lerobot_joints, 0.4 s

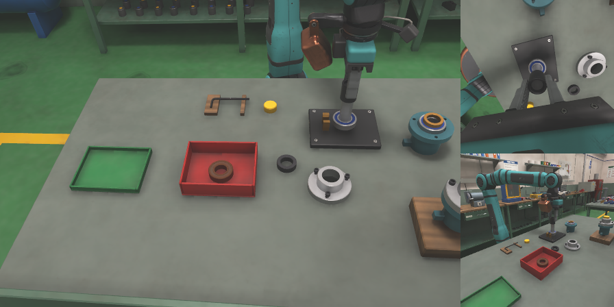R joints -20 -15 111 0 84 106, 475 150 126, 0 0 -100, 100 7 0, 33. Camera 1178 55 662, -67 -16 -73, -16 98 -7
{"j1.pos": -19.8, "j2.pos": -15.0, "j3.pos": 111.3, "j4.pos": 0.1, "j5.pos": 83.8, "j6.pos": 106.1, "grip.pos": 30}

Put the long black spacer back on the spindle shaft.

{"j1.pos": -19.9, "j2.pos": -14.7, "j3.pos": 116.1, "j4.pos": 0.0, "j5.pos": 78.6, "j6.pos": 106.1, "grip.pos": 0}
